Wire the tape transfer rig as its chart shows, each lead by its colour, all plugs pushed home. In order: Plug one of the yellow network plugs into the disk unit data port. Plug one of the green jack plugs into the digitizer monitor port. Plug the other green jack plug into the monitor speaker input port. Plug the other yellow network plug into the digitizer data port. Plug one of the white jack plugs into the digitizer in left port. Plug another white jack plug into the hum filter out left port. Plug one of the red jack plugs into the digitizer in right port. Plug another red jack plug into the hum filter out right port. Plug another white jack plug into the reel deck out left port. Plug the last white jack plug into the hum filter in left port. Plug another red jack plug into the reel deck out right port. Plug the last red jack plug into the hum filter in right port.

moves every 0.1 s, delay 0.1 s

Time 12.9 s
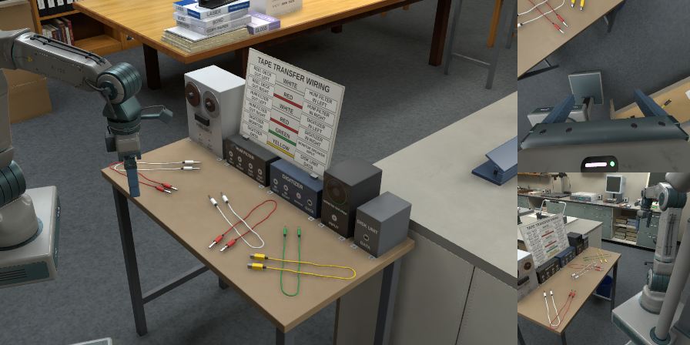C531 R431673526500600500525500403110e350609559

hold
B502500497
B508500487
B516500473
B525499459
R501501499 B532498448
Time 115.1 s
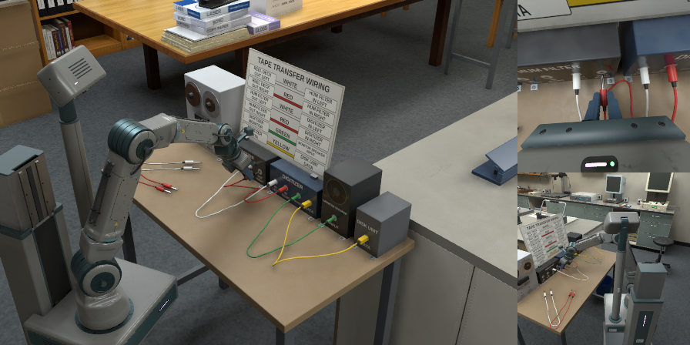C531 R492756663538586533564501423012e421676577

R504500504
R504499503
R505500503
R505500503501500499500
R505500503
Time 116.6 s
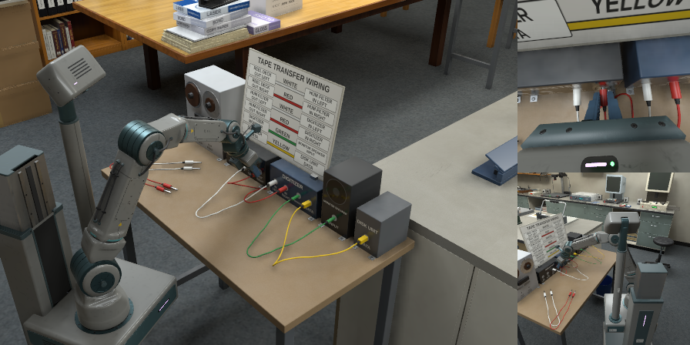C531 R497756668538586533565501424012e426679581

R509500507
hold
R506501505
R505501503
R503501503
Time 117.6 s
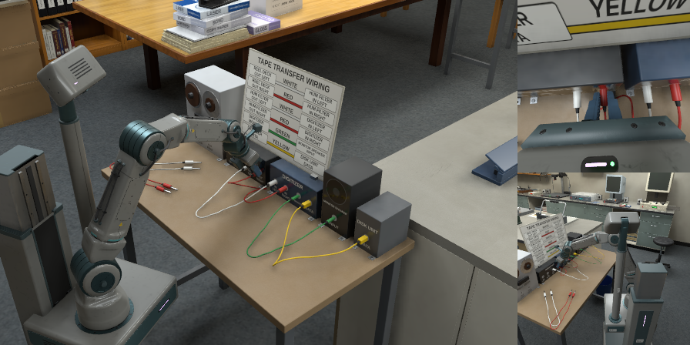C531 R498756668538586533565501424012e427679581

hold
R500500500500500500500
hold
hold
hold
R500500500500500500515
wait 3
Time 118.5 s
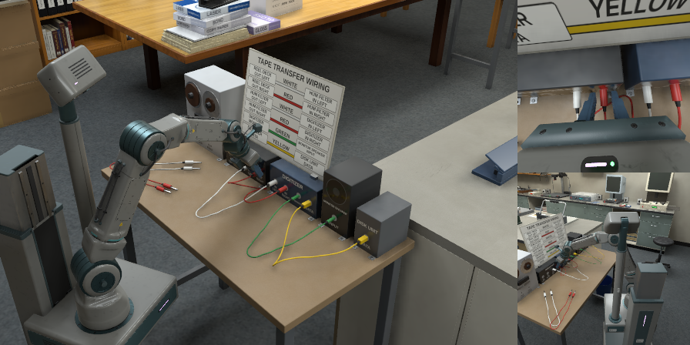C531 R498756668538586533565501424027e427679581

hold
R498496498501500499500
R494491496501500498500
R482481492501502498500
R469475492500504499503
R456477503500509500500
R450487518500513501500
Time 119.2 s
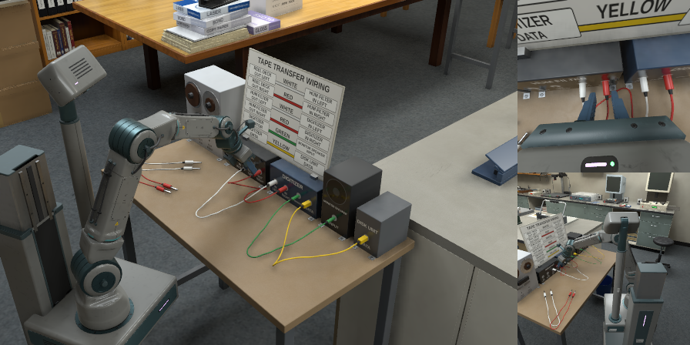C531 R491750666541585533562500422030e419675577

R449497533500517501500
R450503540499518500500
R451506543499519500500
R451507543500519500500
R451507543500519500500
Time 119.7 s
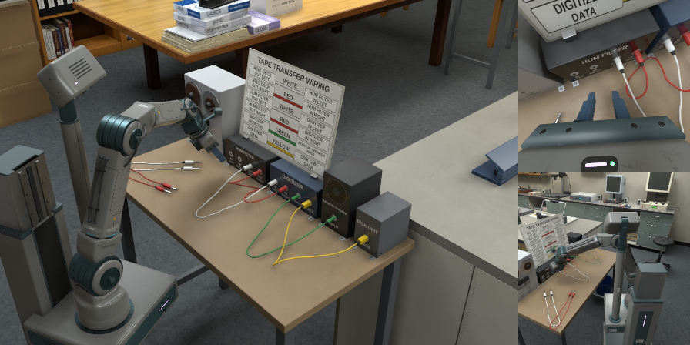C531 R465748681548586520538500407030e411676588

R452508543500519500500
R454514540500518500500
R459520535501516500500
R472526524501511500500
R485527513500506500500
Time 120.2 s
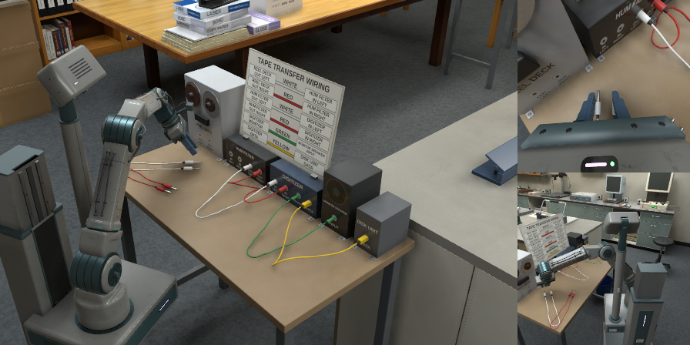C531 R441754702552586504506501400030e405689613

R495520505
R498512502
hold
hold
hold
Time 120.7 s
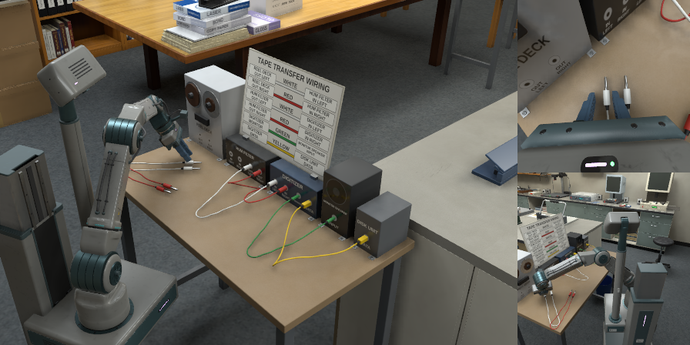C531 R437763705552586501501501400030e404694619

hold
R500502499
R500504499
R499507498500501501500
R498509497500502501500
R498510496
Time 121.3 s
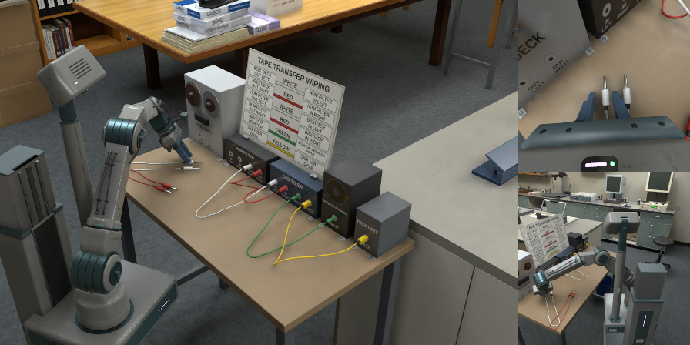C531 R437765705551586501500501400030e404694619

R499508497
R500504499
R500502500500500500469
hold
hold
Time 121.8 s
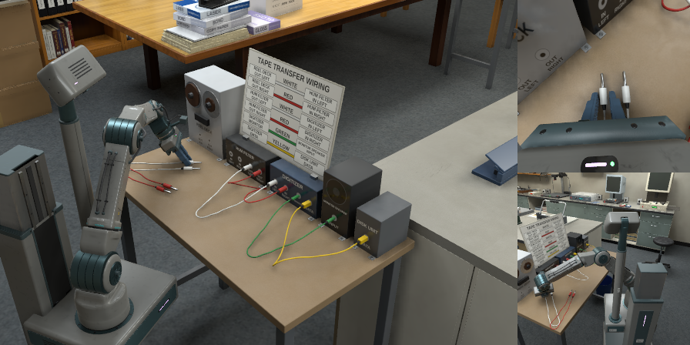C531 R437767704551586500499501400012e404694619

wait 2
R500499500
R500494500
R500483500
R500472501500499500500
R498468505500495500500
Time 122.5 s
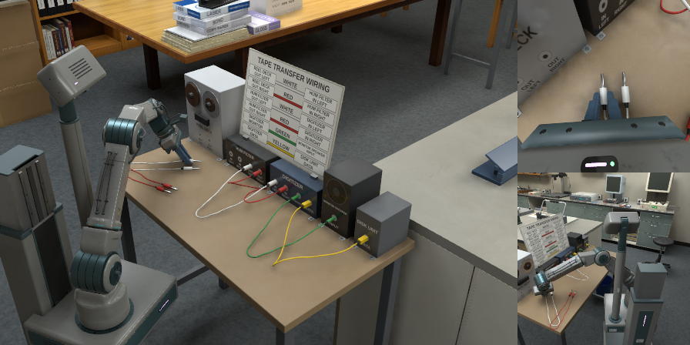C531 R437764704551586500499500400012e404694618

R494471510500489500500
R489481518500480500500
R486490526500472500500
R486500533500467500500
R488506535501467500500
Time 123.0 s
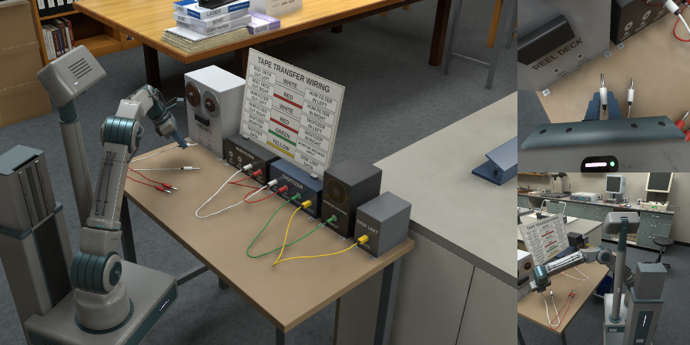C531 R433753711549586513526500403012e404692616

R493511532501472500500
R498512526501480500500
R503510518501488500500
R506506510
R506502505
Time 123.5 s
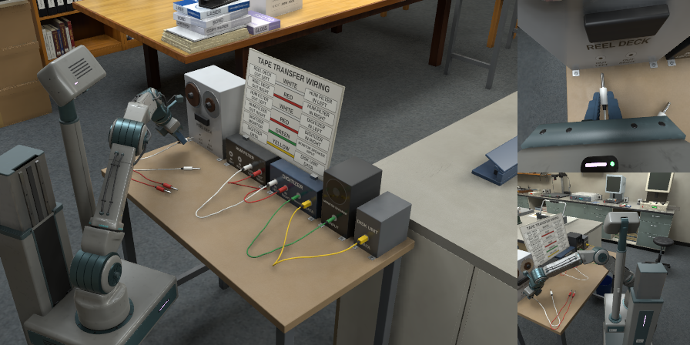C531 R430757726539586533563500423012e408695619

R504501504500500500500
R503501503
hold
R501499500
hold
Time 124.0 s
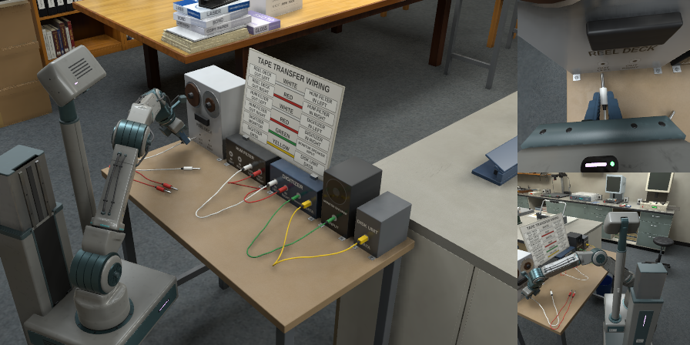C531 R432758728539586533564501423012e409697621

hold
hold
R500499500
R502497500
R504496501
R505496501501500499500
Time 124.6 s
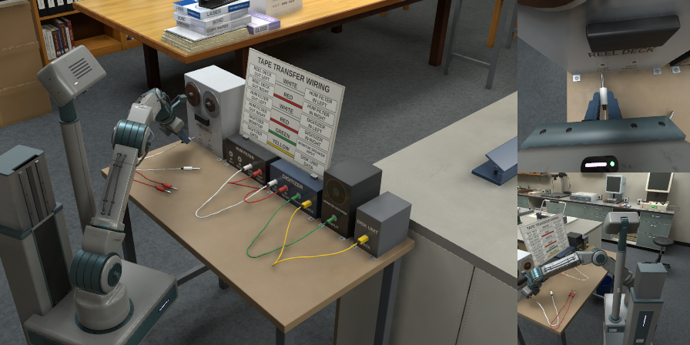C531 R432757728539586533564501423012e409697621

R504498502
R504498502
R505499503
R505499503
R504499504
